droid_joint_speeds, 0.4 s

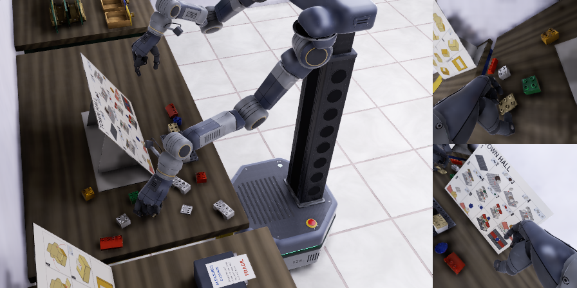R joints 43 48 -59 103 39 -85 13, 524 -161 184, 0 0 -100, 94 35 0, 35, tips 15 12 124, 15 81 126, 6 44 75, -9 40 66, -21 39 59. L joints -10 37 37 62 152 56 -169, 622 336 7, 0 0 -100, -85 -52 0, 27, tips 16 -17 107, 17 -76 108, 6 -44 74, -10 -40 66, -22 -39 59. Torso joints 572. Base. Camera 732 1346 1243, -22 -69 -69, -96 29 1

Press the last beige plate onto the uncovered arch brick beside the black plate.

[0.00, 0.00, 0.00, 0.00, 0.00, 0.00, 0.00, 0.63, 0.000, 0.000, 0.000, 0.000, 0.000, 0.000, 0.000, 0.000, 0.000, 0.000, 0.000, 0.000, 0.000, 0.000, 0.000, 0.01, -0.02, 0.00, -0.06, 0.00, -0.07, 0.02, 0.81, 0.000, -0.011, -0.001, 0.001, 0.016, 0.000, 0.000, 0.000, 0.000, 0.000, 0.000, 0.000, 0.000, 0.000, 0.000, 0.000, 0.000, 0.000, 0.000]
